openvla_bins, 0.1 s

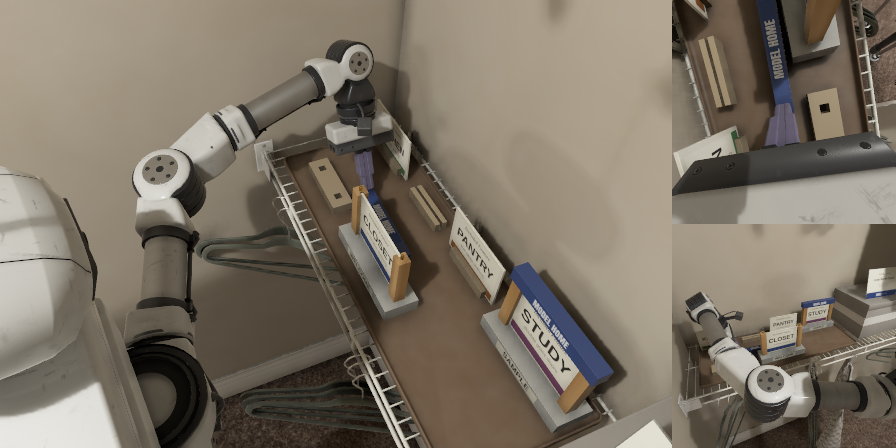R 57 -78 1049, 16 88 45, -93 29 -24, 0. Base. Camera 1833, 0 -65 -76

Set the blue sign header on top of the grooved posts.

128 126 128 129 128 128 0 128 128 128
